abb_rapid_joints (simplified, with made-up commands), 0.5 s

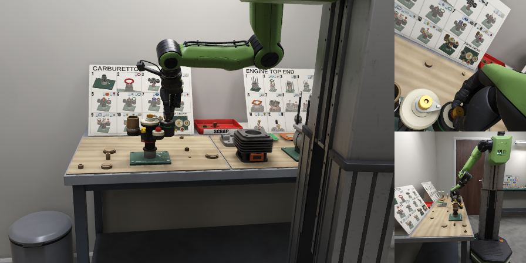R joints -20 35 115 -101 106, 289 -405 145, 1 5 -100, -10 -99 -5, 7, tips 11 35 124, 24 58 125, 6 56 123, -10 42 56. Torso joints 858. Base. Camera 220 719 414, -2 -96 -27, -100 1 4
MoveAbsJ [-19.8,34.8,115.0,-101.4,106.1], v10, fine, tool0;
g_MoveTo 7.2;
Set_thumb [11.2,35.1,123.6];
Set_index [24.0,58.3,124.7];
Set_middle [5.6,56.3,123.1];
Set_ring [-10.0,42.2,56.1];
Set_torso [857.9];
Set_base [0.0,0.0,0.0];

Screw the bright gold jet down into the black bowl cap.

MoveAbsJ [-15.2,32.5,111.9,-109.0,112.9], v80, fine, tool0;
g_MoveTo 13.6;
Set_thumb [11.6,31.9,123.9];
Set_index [24.0,62.4,124.8];
Set_middle [5.6,60.3,123.5];
Set_ring [-10.0,41.8,56.8];
